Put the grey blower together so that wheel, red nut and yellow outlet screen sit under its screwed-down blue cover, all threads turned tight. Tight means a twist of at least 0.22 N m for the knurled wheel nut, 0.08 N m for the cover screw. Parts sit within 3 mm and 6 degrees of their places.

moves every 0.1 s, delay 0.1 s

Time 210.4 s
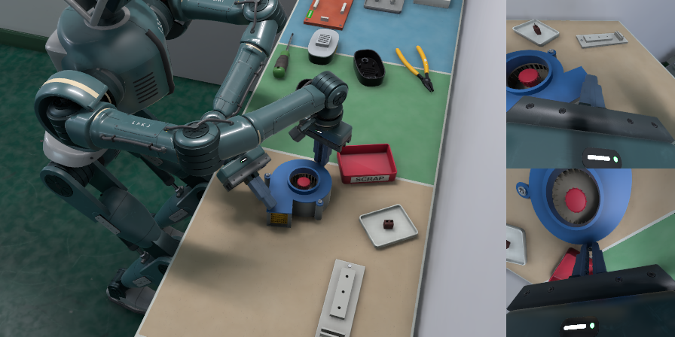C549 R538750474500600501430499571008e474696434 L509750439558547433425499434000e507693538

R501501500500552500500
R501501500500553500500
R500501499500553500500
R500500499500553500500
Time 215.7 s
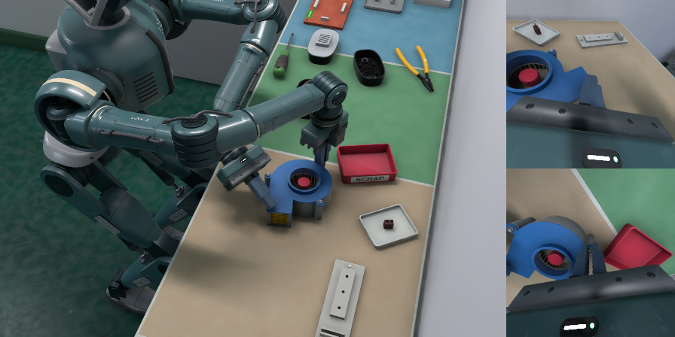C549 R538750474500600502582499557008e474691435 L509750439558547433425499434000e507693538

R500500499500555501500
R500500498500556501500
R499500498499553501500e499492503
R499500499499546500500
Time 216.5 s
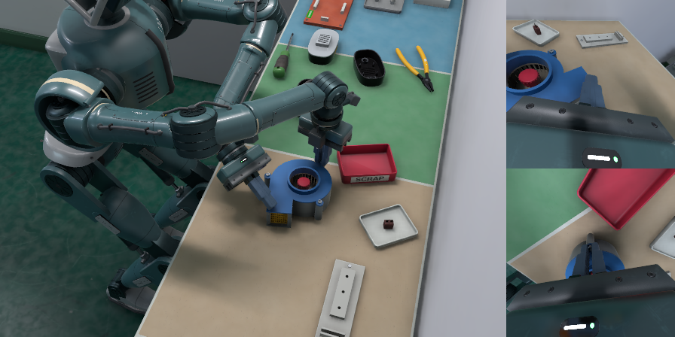C549 R538750474499600501577501436008e474688436 L509750439558547433425499434000e507693537

R500500500500503500500
hold
hold
R500500500500498500500
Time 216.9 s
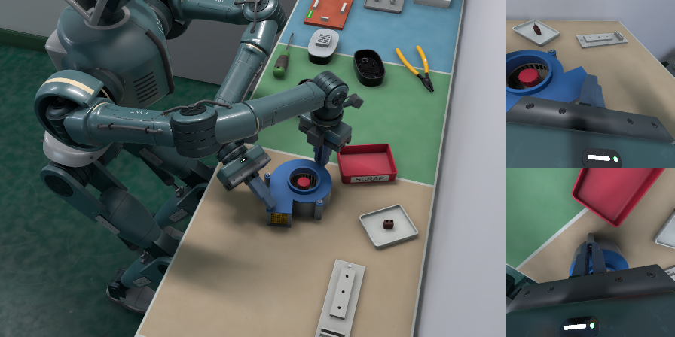C549 R538750474499600501574501433008e474688436 L509750439558547433425499434000e507693537

R500500500500497500500
hold
hold
R500500500500500500500
R500500500500502500500
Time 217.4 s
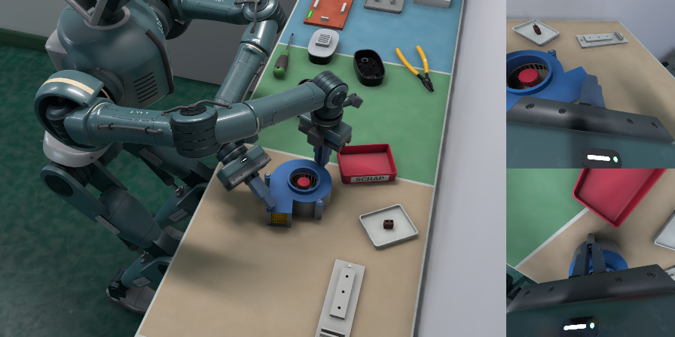C549 R538750474500600501575501434008e474688436 L509750439558547433425499434000e507693537

hold
hold
R500500500500501500510
R500500500500500500506
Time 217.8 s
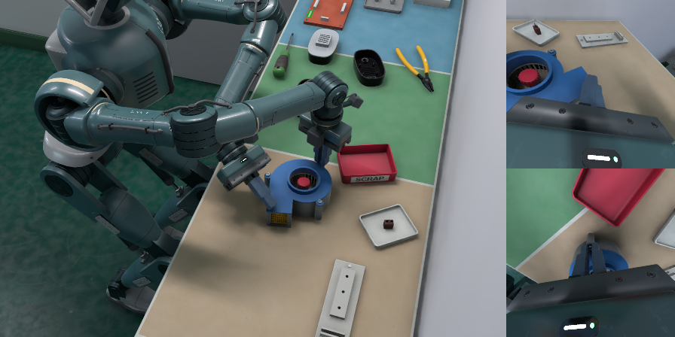C549 R538750474500600501574501433012e474687436 L509750439558547433425499434000e507693537

hold
hold
R500500499
R500496498
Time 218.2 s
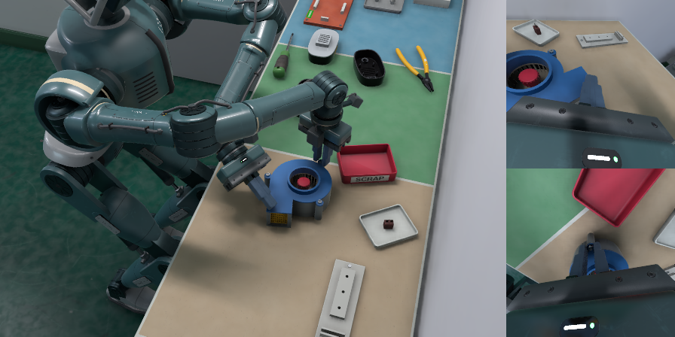C549 R538750474500600501574501433014e474687436 L509750439558547433425499434000e507693537

R498490496500501500540
R493480487500500500540
R487473476500499500540
R480479464500499500540
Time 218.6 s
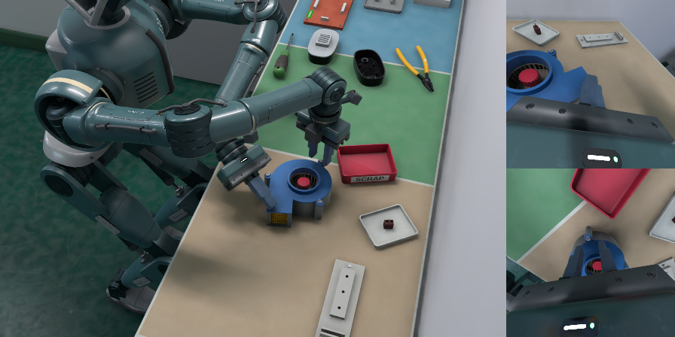C549 R535742468500600501574501433038e470683431 L509750439558547433425499434000e507693538

R475489456500499501540
R473496451500499501533
R473499452
R473500452
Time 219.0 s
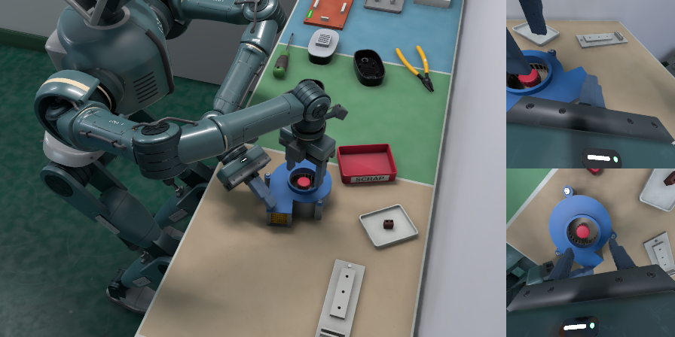C549 R523739448500600501575501434074e456681415 L509750439558547433425499434000e507693538

R472501452500499501500
R472501451e464502474 L500500501
R473500453499499500500 L499494503501500501540e499491502
R475500456499498500500 L499480509503500502540e500479510
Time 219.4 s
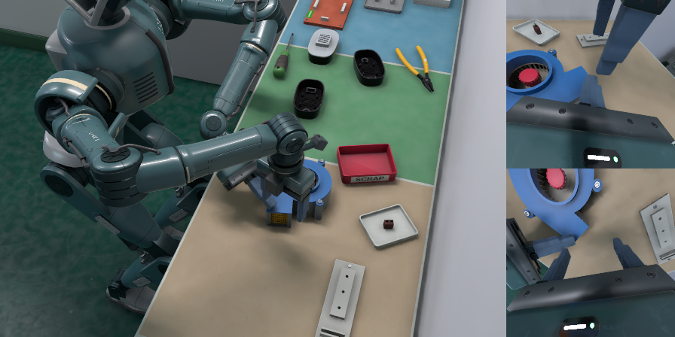C549 R513739430500600501576501435080e444682406 L509750440558547434425499434000e507693538

R478500461 L500468517505500504540e502471519
R485500474 L503470530508500508540e505469531
R492500487 L504479542512500511540e506470539
R497500495 L505491548514500512540e507478542
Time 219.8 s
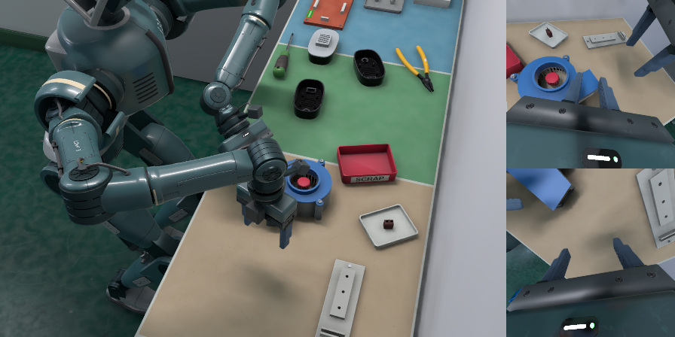C549 R504739415500600500577500436080e431685398 L509738452552561440425499434039e508679550

L506499550515500513540e506485541
L507504550515500513532e505490540
L507504550515500513500
L506504550516500513500
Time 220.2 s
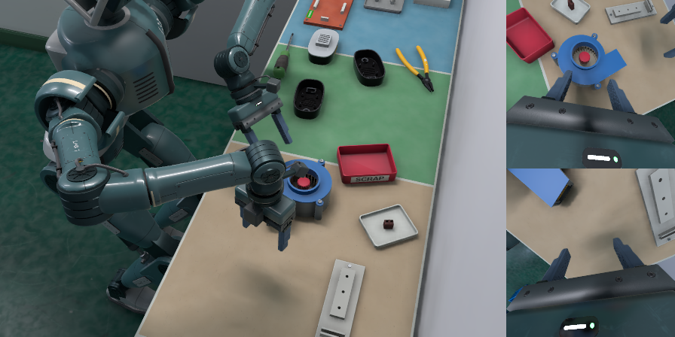C549 R504739415500600500577500436080e431685398 L512738471541578453425499434071e510675564

L507504551516500513500
L507504552516499514500
L506503552515499514500
L506503551515500513500
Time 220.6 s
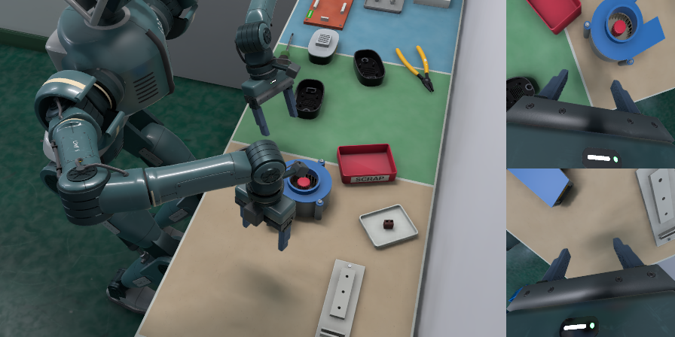C549 R504739415500600500577500436080e431685398 L515739496521594475425499433080e512676583

L506503551516500513500
L506502548515500512500e497502521
L506501543513500511500
L504501530509500508500
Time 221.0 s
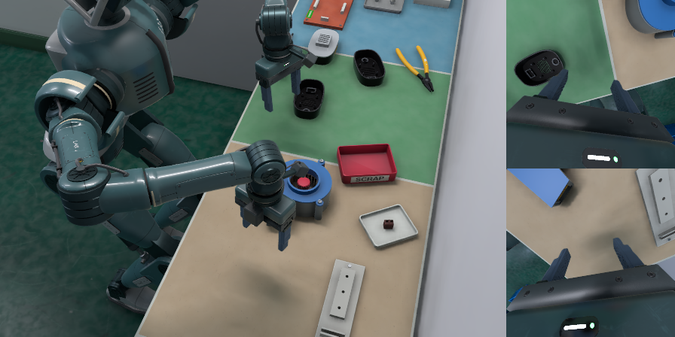C549 R504739415500600500577500436080e431685398 L517739514506600493425500434080e511677592

L502501516506499504500
L501501506
L500500501501500500500
hold
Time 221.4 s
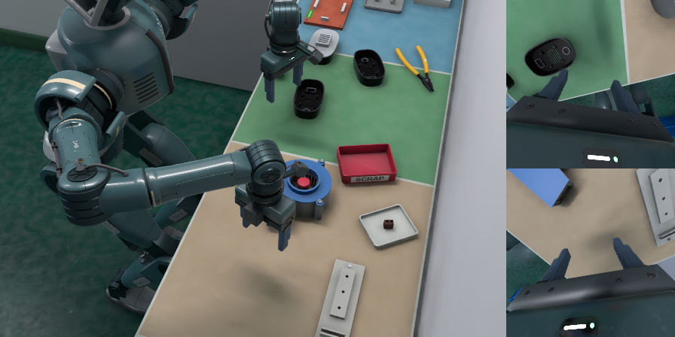C549 R504739415500600500577500436080e431685398 L517739520500600500425500433080e510678595

hold
hold
hold
hold
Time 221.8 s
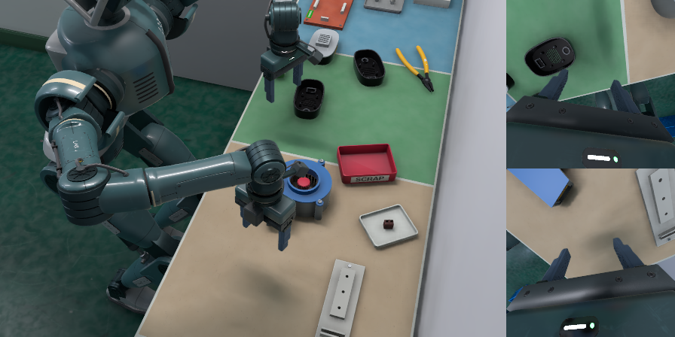C549 R504739415500600500577500436080e431685398 L517739520500600500425500433080e510678595

hold
hold
hold
hold
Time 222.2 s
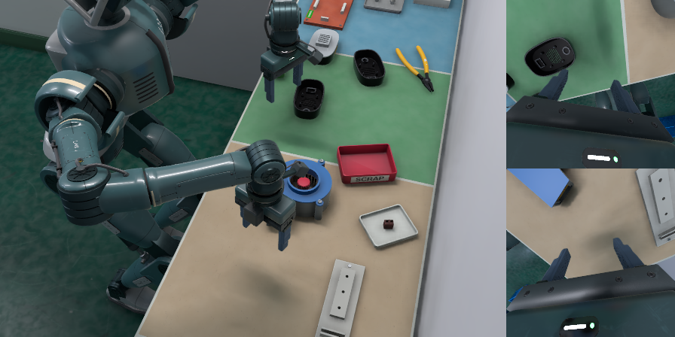C549 R504739415500600500577500436080e431685398 L517739520500600500425500433080e510678595

done
